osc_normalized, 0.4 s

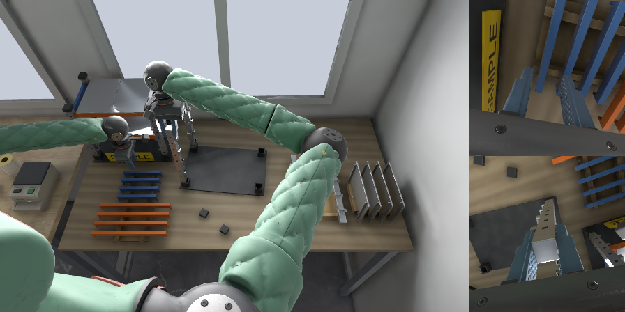R 685 22 333, -18 0 -98, 1 100 0, 22. L 703 226 110, 0 0 -100, -99 -10 0, 32. Base. Camera 51 -285 1107, 58 9 -81, 11 -99 -3

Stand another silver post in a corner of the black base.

[0.000, -0.006, -0.098, -0.002, -0.030, 0.001, 1.00, 0.000, -0.002, 0.000, 0.000, 0.000, 0.000, 0.42, 0.000, 0.000, 0.000]
